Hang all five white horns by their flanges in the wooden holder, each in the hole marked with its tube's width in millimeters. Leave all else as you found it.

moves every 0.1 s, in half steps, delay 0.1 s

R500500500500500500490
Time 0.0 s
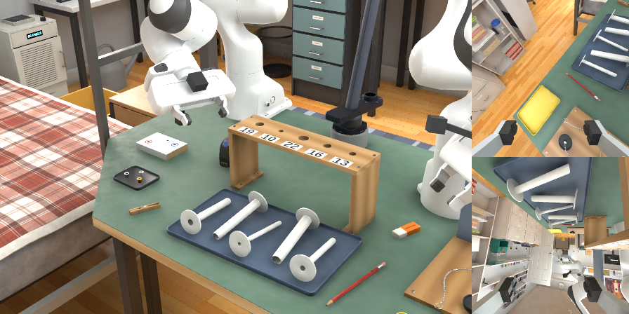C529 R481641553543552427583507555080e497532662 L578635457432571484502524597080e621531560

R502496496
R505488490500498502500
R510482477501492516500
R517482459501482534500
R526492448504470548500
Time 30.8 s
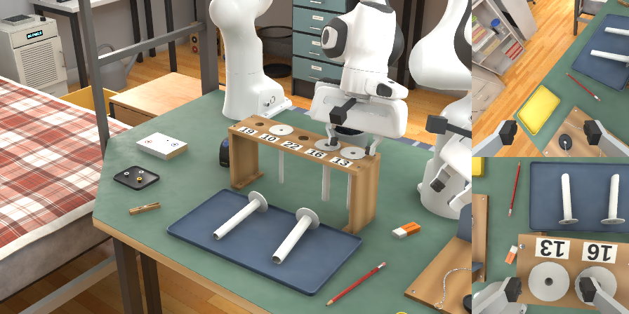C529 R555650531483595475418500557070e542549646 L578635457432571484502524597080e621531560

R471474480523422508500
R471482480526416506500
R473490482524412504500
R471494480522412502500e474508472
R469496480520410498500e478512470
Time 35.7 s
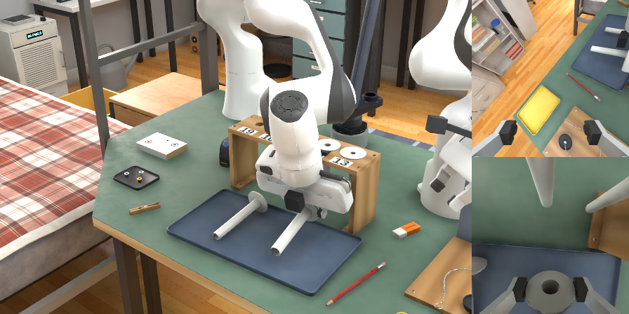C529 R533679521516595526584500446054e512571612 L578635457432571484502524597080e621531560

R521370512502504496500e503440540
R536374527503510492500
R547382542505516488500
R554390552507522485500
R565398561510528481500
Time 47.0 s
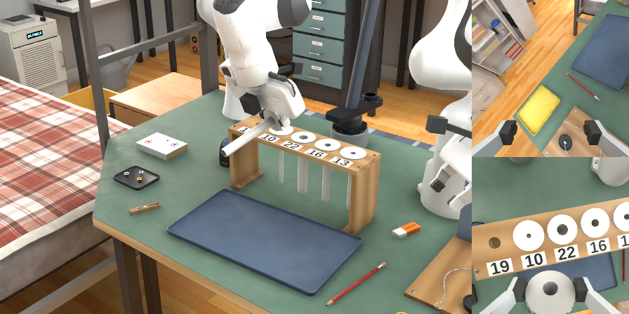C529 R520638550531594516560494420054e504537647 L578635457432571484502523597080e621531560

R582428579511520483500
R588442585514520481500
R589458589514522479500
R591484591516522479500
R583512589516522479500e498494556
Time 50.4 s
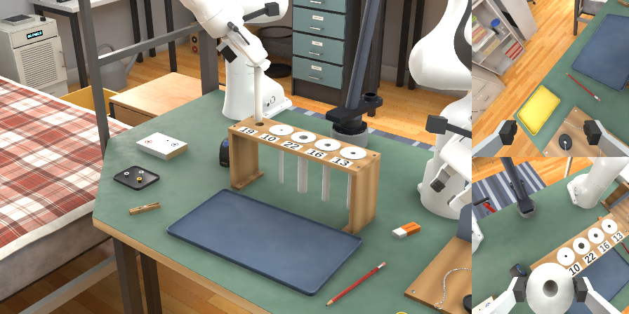C529 R512617574558580514528497404054e501529676 L578635457432571484502524597080e621531560

R502512500
R500512500
R500512500
R500510500
R500506500
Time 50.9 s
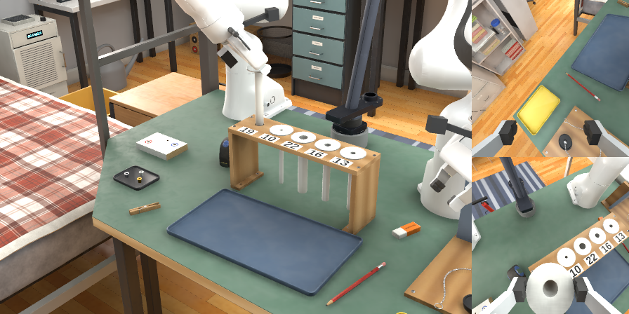C529 R512621574559580514528496404054e501530675 L578635457432571484502524597080e621531560

hold
hold
R500514500
R500530500
R500556500
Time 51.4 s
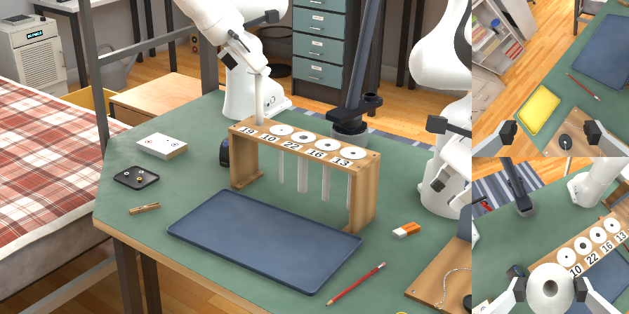C529 R512622574559580514528496404054e501530674 L578635457432571484502524597080e621531560

R500574500
R500588502
R500586500
R500578500
R500562500
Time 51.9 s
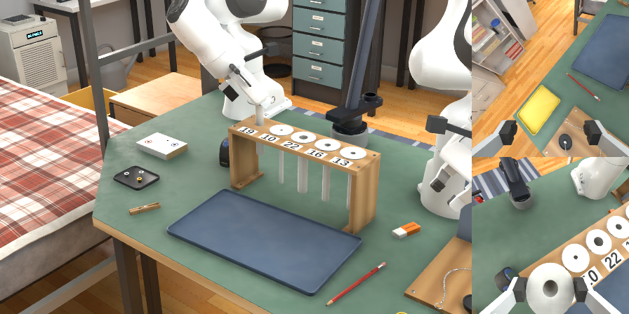C529 R512642574559580514528496404054e501532663 L578635457432571484502524597080e621531560

R500540500
R500522500498500500516
R500508500
hold
R500500500
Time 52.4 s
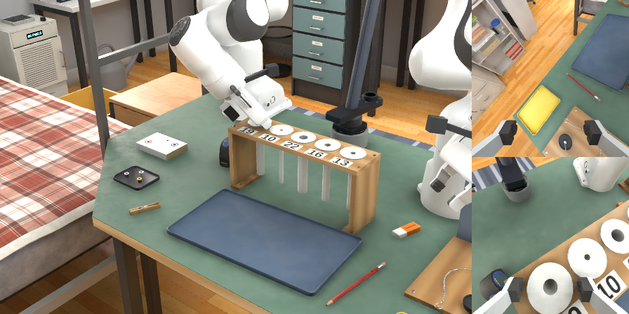C529 R512652574559580513528495404070e500534656 L578635457432571484502524597080e621531560

hold
hold
R498484500
R494464500
R478436494
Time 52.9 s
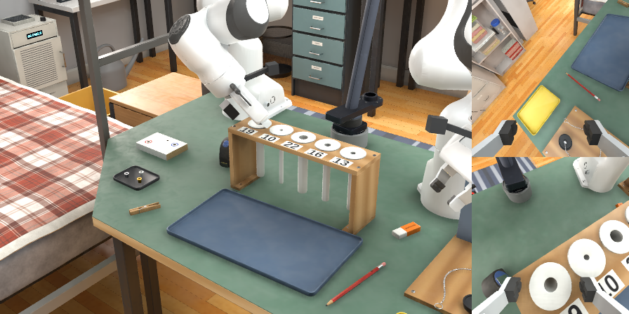C529 R512650574559580513528495404070e500533657 L578635457432571484502524597080e621531560

R463418491
R455414488
R455426488
R467448491
R480468494
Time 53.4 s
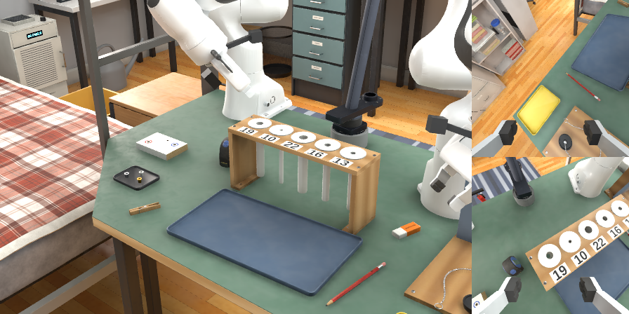C529 R502630572559580513528495404070e499531667 L578635457432571484502524597080e621531560

R492486497
hold
hold
hold
hold
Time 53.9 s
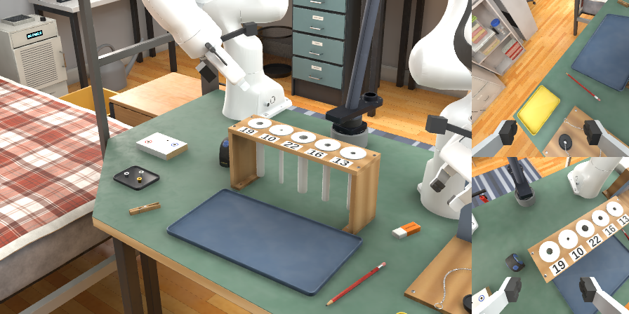C529 R500627571559580513528495404070e499531667 L578635457432571484502524597080e621531560

hold
hold
hold
hold
hold
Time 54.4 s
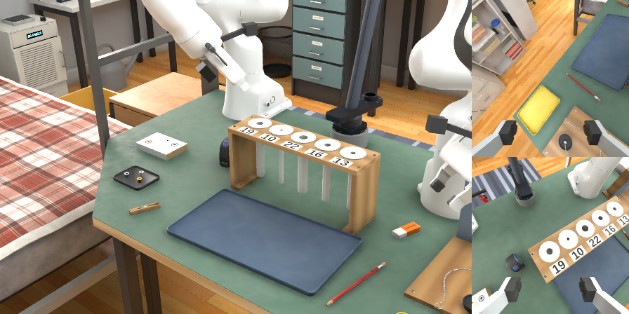C529 R500627571559580513528495404070e499531667 L578635457432571484502524597080e621531560

done
